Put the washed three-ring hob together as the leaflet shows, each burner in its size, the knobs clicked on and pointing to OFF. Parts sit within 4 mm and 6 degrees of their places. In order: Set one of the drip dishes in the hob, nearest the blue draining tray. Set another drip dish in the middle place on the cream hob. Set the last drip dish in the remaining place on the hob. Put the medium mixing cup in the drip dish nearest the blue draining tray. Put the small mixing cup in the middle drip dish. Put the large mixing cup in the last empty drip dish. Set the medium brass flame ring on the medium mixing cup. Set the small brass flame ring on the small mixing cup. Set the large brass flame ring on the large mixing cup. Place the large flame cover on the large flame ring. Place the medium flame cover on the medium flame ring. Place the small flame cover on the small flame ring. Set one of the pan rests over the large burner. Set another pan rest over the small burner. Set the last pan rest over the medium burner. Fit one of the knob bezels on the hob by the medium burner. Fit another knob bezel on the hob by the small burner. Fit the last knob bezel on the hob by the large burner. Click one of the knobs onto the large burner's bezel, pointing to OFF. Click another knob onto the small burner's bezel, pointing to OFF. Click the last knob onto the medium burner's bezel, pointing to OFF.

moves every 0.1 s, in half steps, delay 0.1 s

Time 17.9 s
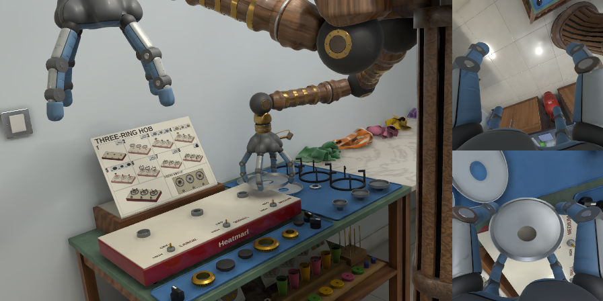C515 R524635651501600500463500407152t500412680i586499679m499584679r414499679e623559683 L453521431500600500551500586195t500610679i610500679m500390679r390500679e474465531

R408502476
R430512481
R458518489
R483512496
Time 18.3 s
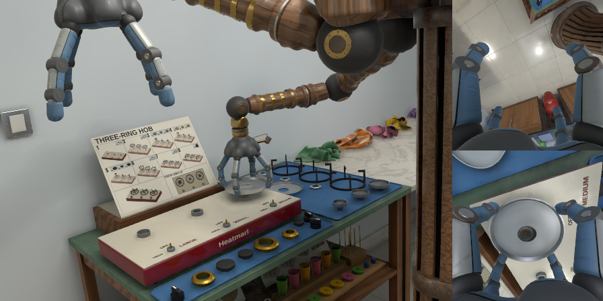C515 R504636646501600500463500407152t500412680i586499679m499584679r414499679e602560680 L453521431500600500551500586195t500610679i610500679m500390679r390500679e474465530

hold
R503498500
Rm502477500r525502500
hold
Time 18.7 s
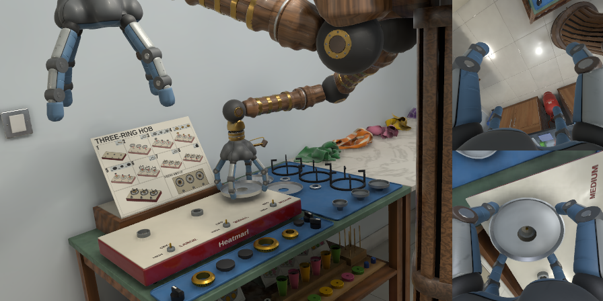C515 R502638645500600500463500407152t500412680i586499679m499584679r414499679e600561679 L453520431500600500551500586195t500610679i610500679m500390679r390500679e474464530

hold
R503500500
R504506501
R504514501
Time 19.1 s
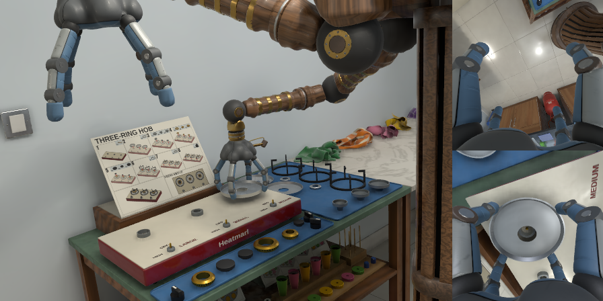C515 R502638645500600500463500407152t500412680i586499679m500584679r415500679e600561679 L453521431500600500551500586195t500610679i610500679m500390679r390500679e474465530

R503520500
R501520498
R501518498
hold
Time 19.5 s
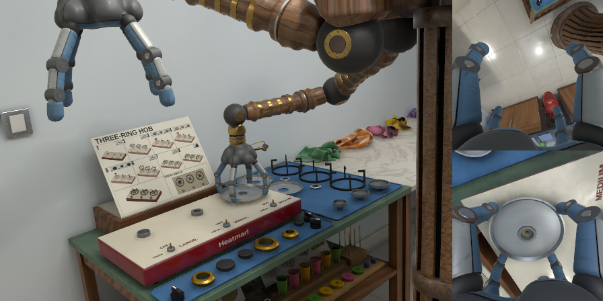C515 R502642645500600500463500407152t500412680i586499679m500584679r415500679e601563678 L453520431500600500551500586195t500610679i610500679m500390679r390500679e474464530

hold
R503500500
hold
Ri475502500m500477500
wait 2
R501498498t500507501i487501501m500488501r512500501
R501496498t500499500i500499500m501500500r501500500
Ri501500500m500501500r499500500
